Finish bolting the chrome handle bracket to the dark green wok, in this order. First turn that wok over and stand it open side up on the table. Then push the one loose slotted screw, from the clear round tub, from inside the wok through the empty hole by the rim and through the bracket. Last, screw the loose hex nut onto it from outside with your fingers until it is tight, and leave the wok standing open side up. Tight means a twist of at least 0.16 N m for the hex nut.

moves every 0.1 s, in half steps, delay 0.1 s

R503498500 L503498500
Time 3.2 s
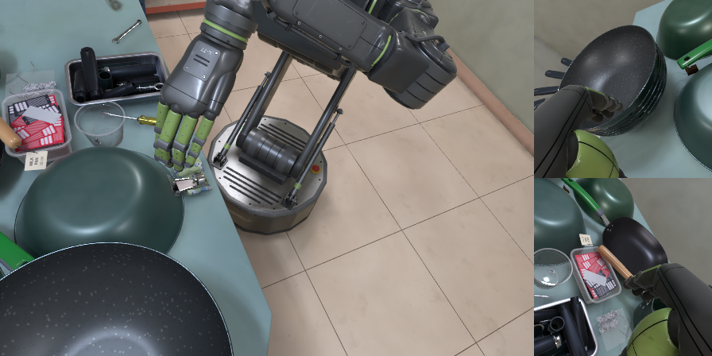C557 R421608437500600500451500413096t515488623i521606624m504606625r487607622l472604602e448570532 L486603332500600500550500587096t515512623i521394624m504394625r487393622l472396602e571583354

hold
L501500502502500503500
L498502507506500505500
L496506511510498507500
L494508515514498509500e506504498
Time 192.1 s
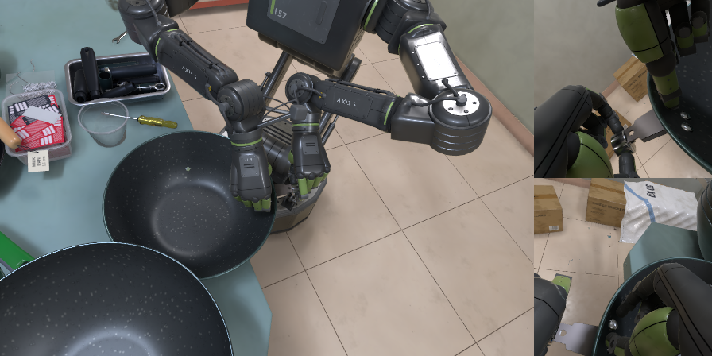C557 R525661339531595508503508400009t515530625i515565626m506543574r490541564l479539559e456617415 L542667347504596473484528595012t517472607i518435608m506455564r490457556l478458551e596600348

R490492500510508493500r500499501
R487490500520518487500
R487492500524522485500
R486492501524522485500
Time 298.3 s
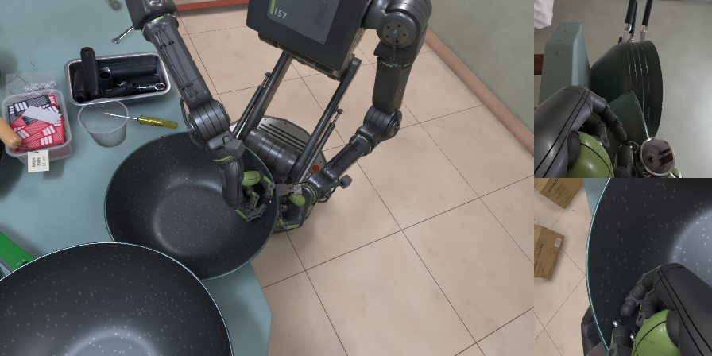C557 R529667340588548500465564432004t518533607i518561608m506544569r490541562l479540556e456595414 L529669338422438488501480598000t518465606i519445608m507457568r490459560l478460555e615682423

Ri500500499l500500502
Rm500500502r500500502l500500502
Rt499500500m500500501r499500502
Rt499505499i500495500m500500501r500499502
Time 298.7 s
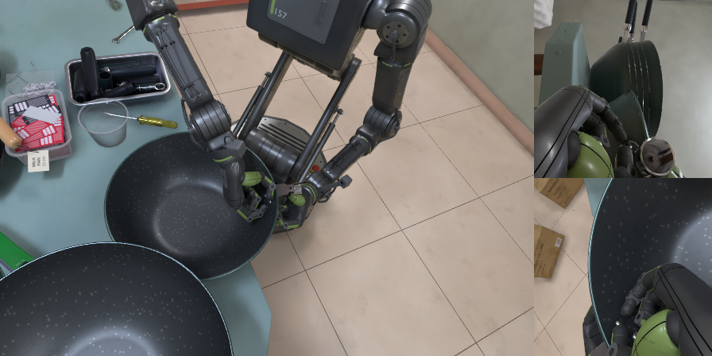C557 R529667339588548500465564432004t518533607i518561608m506543573r490541564l478539559e457595414 L529669338422438488501480598000t518465606i519445608m507457568r490459560l478460555e615682423

hold
Rt500504500i500495500
Rt500497500i500495500
R501500502t500498499i500499499
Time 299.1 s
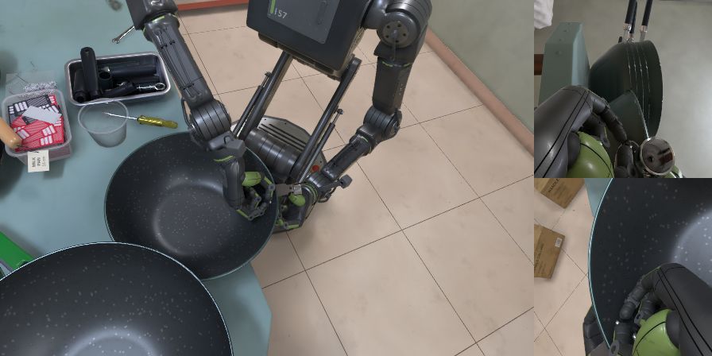C557 R529667340588548500465564431000t517536607i518557608m506543574r490540566l478539560e457595414 L529669339422438488501480598000t518465606i519445608m507457568r490459560l478460555e615682423

R501500502t501501498i501498498m500500498r500500498l501500498
Rm500500497r500500497l501500497
Ri500498499m500500497
Rm500500497r500500497l500500497
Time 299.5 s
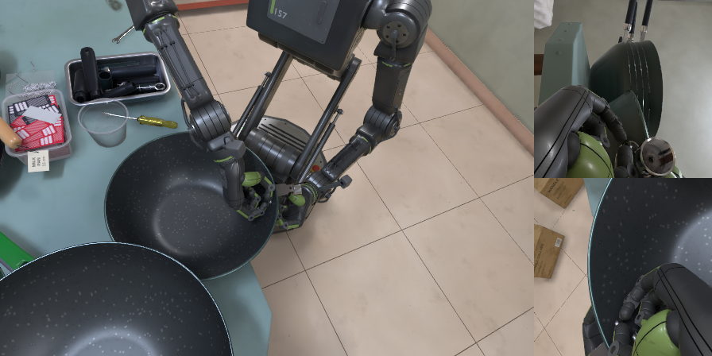C557 R529667339588548500465564432000t518535605i519555607m506543572r491540564l479539557e457595414 L529669338422438488501480598000t518465606i519445608m507457568r490459560l478460555e615682423

Rt500502500i500498500m500500497r500500497
Rm500500497l500501498
Rt500502500i500499500m500500497r499501498
Rt500503499i500499500m500501498l500501499
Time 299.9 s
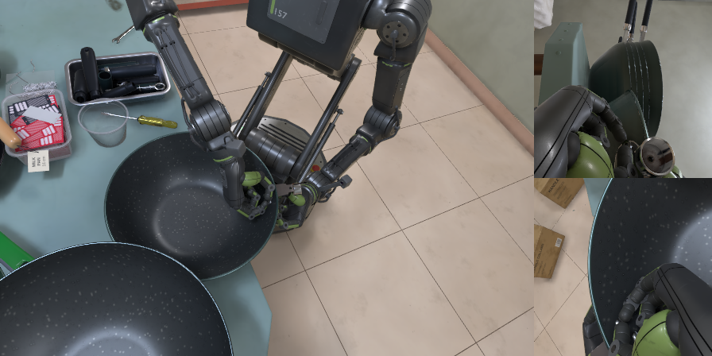C557 R529667340588548500465564431000t518536606i519553606m506543568r491540561l479540555e457595414 L529669339422438488501480598000t518465606i519445608m507457568r490459560l478460555e615682423

Ri500499500
Rr500501499
Ri500499500
hold
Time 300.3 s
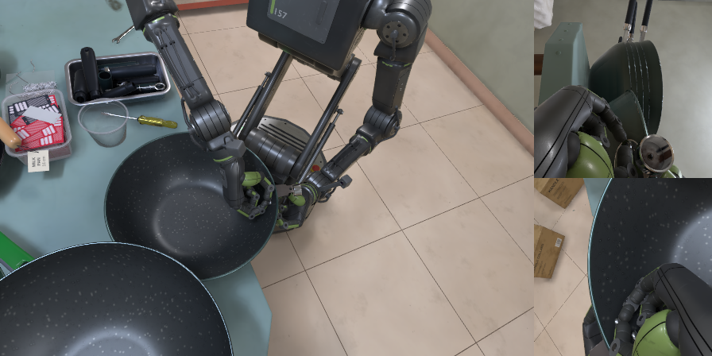C557 R529667339588548500465564431000t518538605i519552606m507544566r490541559l478540554e457595414 L529669339422438488501480598000t518465606i519445608m507457568r490459560l478460555e615682423

Rt500502500
L500498500498502501500
Ri500499500 L499498498497504502500
L498498497495506504500
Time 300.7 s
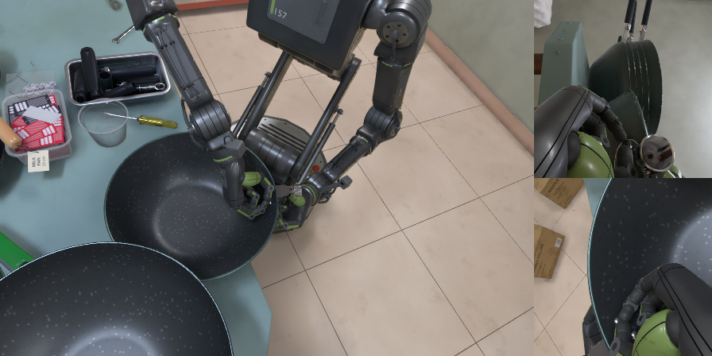C557 R529667339588548500465564431000t518538605i519551606m507544566r490541559l478540554e457595414 L529669338422438489502481598000t518465606i519445608m507457568r490459560l478460555e615682422

Rt500502499 L498498497495506504500
hold
Ri500499500 L500498503500502500500i500501500
Lt499497501i500502501m500500507r500501506l501501505
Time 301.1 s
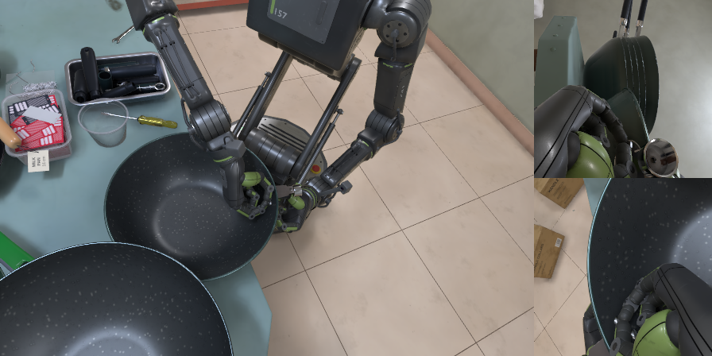C557 R529667339588548500465564432000t518539605i519551606m507544566r490541559l478540554e457595414 L529669338423436493505484599000t518462605i519447607m507457568r490459560l478460555e615681418

Rt500501500 Li500502501
Rm500500501r500500501 Lt500497501
R500498503 Lt500501500l500500501
Rl501500501 Lt501498498i501503498m499500499r500500499l500500499
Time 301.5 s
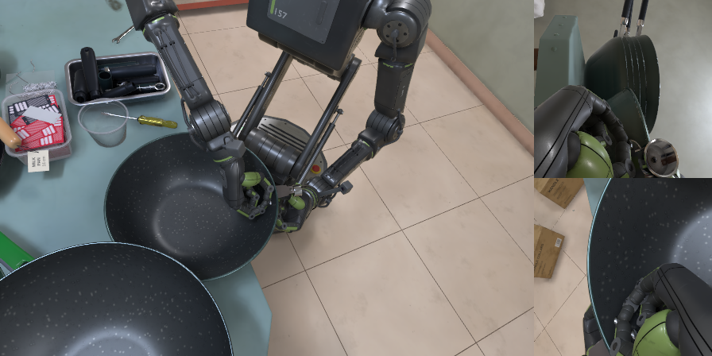C557 R529667339588548500465564432000t517539605i519551606m507544567r490541560l478540554e457595414 L529670338423436493506483598000t517460606i519448608m507457574r490460566l479461560e616681418

Lt501497498i501504498m500500497r500500497l500500497
Ri500499500m500500501 Lm500500497
Lm500500497r500500497l501500497
Lm500500497r500500497
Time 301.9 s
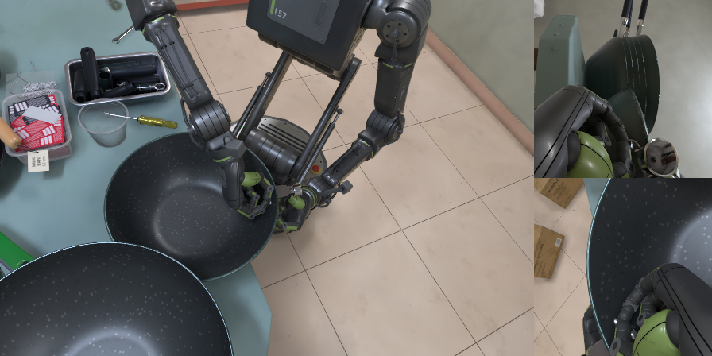C557 R529667339588548500465564432000t517539605i519551607m507544568r490541560l479540555e457595414 L529669338423436493506483598000t518460606i520449607m507457571r490460564l479461557e616681418

Li500502499m500500497l500499498
R501498502 Lm500500497r499499498
Lr499499498l500499499
Lt500498499l500499499
